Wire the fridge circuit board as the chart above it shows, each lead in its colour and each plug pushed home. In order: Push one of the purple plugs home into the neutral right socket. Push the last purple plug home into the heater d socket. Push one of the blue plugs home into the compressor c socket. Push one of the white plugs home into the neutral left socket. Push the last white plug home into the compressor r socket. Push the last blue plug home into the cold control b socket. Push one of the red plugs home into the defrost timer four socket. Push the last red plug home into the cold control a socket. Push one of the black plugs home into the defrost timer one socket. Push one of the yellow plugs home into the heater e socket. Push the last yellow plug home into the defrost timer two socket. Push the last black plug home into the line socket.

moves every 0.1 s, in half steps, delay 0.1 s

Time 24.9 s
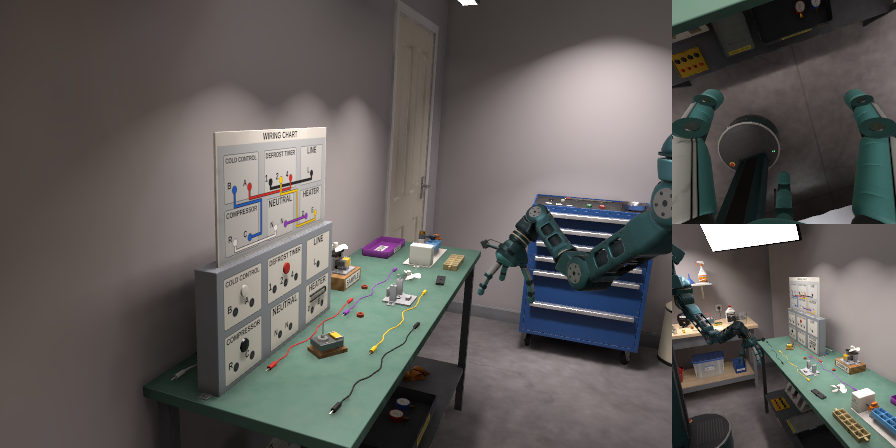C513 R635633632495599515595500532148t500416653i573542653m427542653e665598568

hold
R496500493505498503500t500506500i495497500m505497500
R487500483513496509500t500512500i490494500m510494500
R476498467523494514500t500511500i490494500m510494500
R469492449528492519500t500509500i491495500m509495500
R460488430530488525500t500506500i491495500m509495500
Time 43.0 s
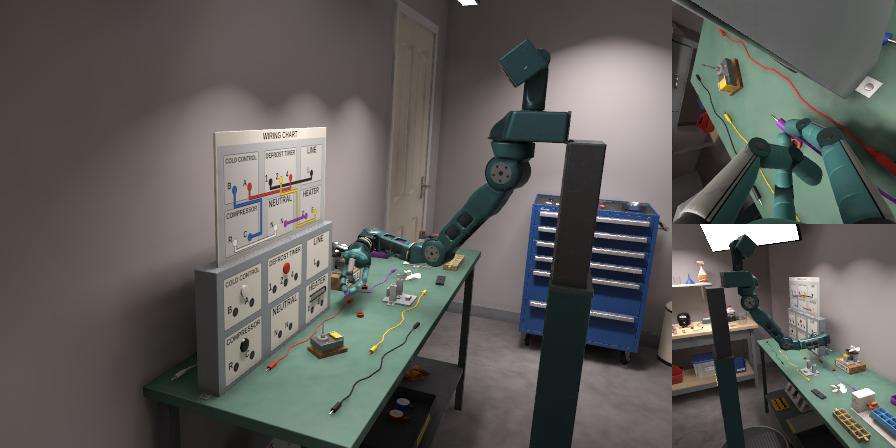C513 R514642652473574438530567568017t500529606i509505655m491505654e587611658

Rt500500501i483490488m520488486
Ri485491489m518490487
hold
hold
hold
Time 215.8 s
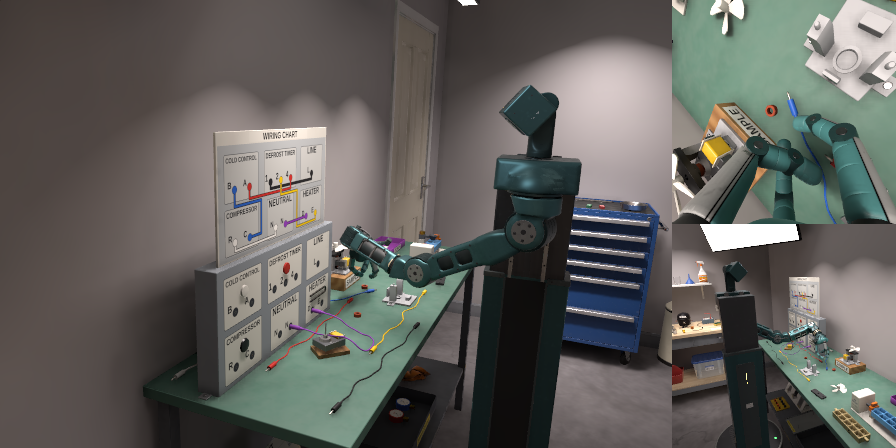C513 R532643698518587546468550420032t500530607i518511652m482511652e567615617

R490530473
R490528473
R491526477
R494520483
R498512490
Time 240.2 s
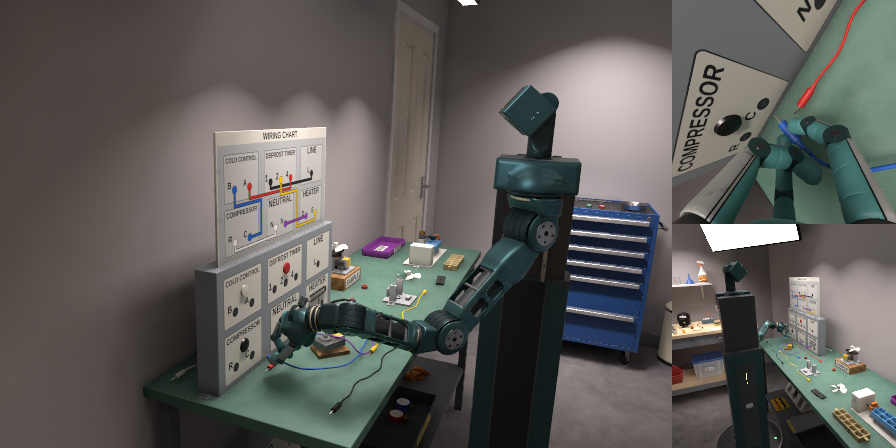C513 R463651547442578525571563469020t500530607i512507652m490506648e569632550

hold
hold
hold
hold
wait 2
R493496506500496500500
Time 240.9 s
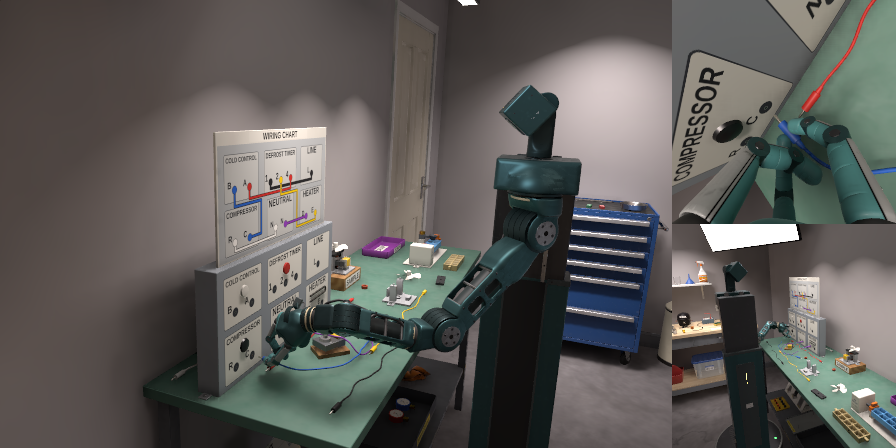C513 R462651547442578525571563470020t500530607i512507652m490506648e569632550

R486494511500494498500
R486496511
R489500506500498500500
R490502500
R492502500
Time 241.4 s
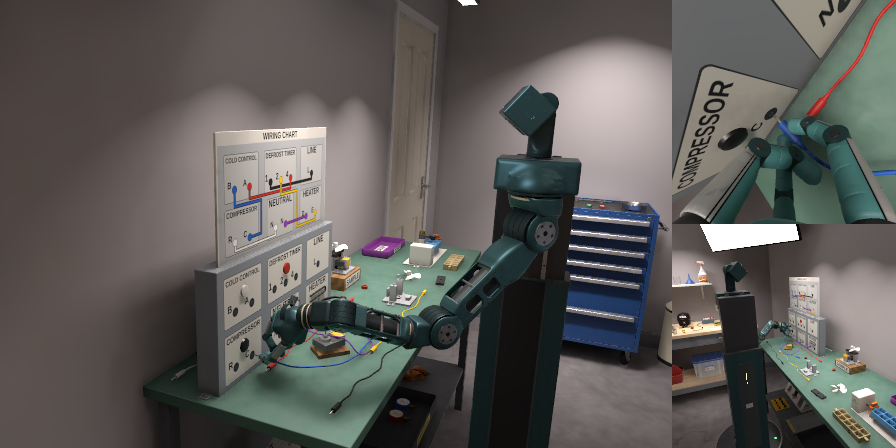C513 R460651549442578523573562472020t500530607i512507652m490506648e567631551

R494502501
R494502501
R494500501
R495500503
hold
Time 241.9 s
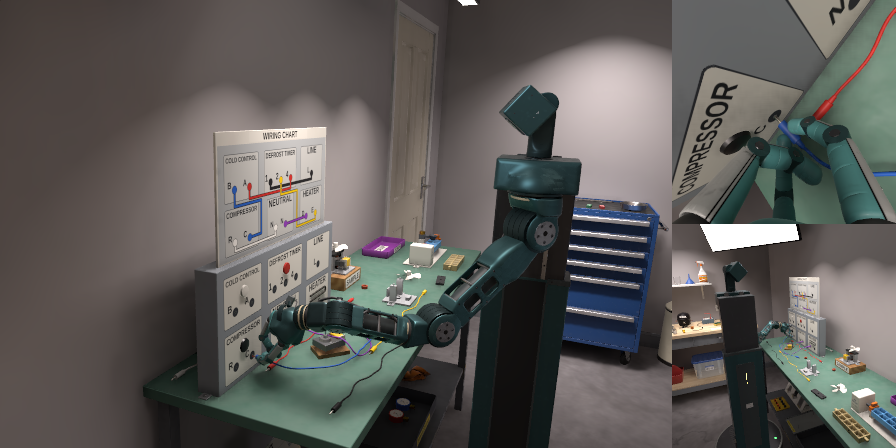C513 R458651549442578523573563472020t500530607i512507652m490506648e566629551

R496498503
hold
hold
hold
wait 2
Ri486492492m516491491
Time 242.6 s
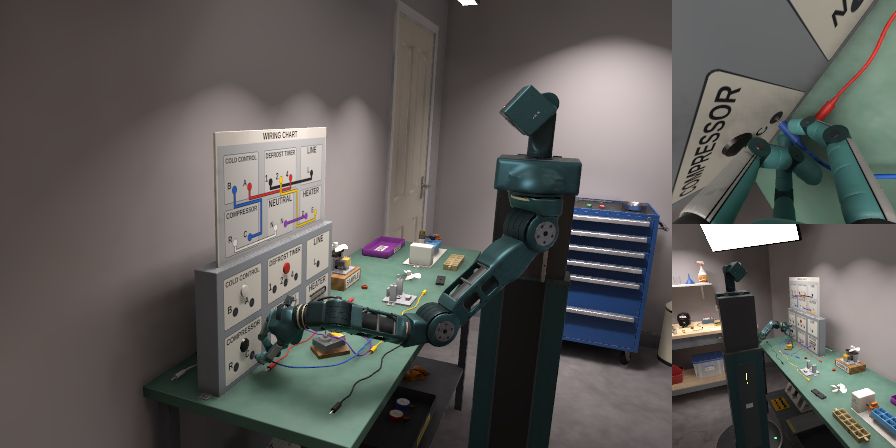C513 R457651549442578523573563472020t500530607i512507652m490506648e565629552

Ri481489487m520488484
hold
hold
hold
hold
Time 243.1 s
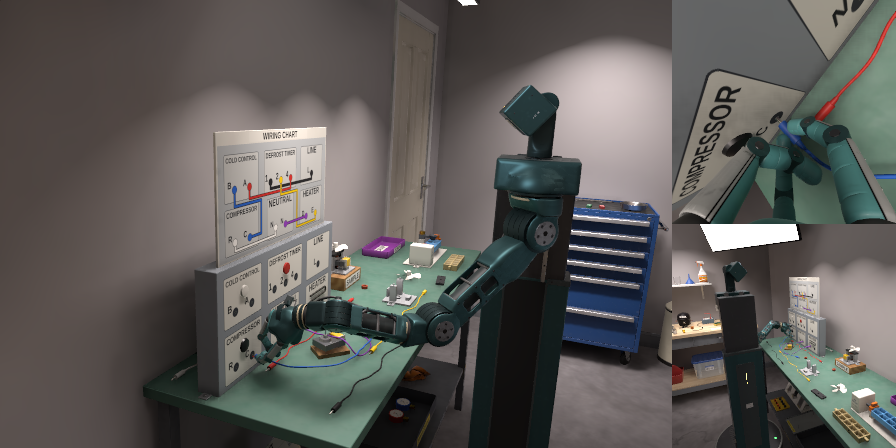C513 R457651549442578523573563472019t500530607i512507651m491505648e565629552

hold
hold
hold
R496500501
R495500503
R493498504
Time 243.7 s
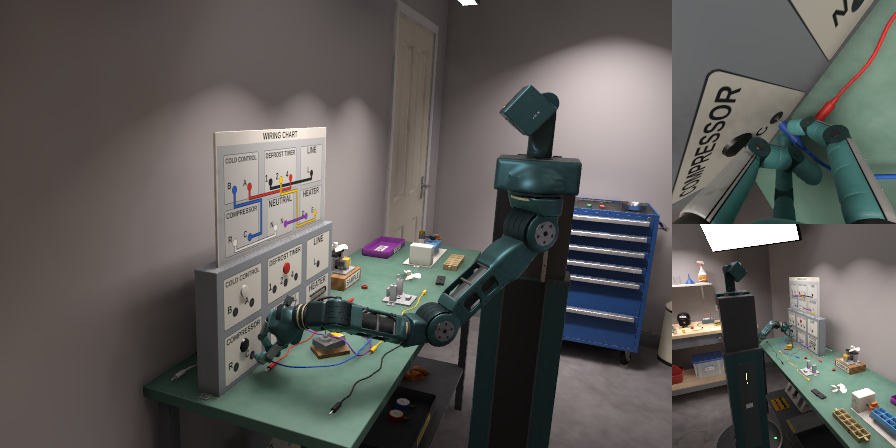C513 R457651549442578523573563472020t500530607i512507651m491505648e565629552

R491498506
hold
hold
R498500500500500500500
hold
